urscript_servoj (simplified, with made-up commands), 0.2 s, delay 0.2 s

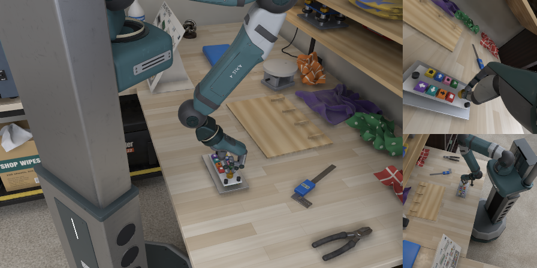R joints 51 85 130 -73 0, 248 -207 54, 0 0 -100, 63 -78 0, 0, tips 15 38 124, 16 55 125, 6 44 68. Torso joints 859. Base. Camera -430 -616 761, 64 49 -59, 62 -79 2
servoj([0.8877, 1.4921, 2.2690, -1.2666, 0.0024])
rq_move(255)
set_thumb([0.015, 0.038, 0.124])
set_index([0.016, 0.055, 0.125])
set_middle([0.006, 0.044, 0.068])
set_torso([0.859])
set_base([0.000, 0.000, 0.0000])

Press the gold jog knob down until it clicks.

servoj([0.9742, 1.4716, 2.3446, -1.3291, -0.1195])
set_index([0.016, 0.056, 0.126])
set_middle([0.006, 0.043, 0.074])
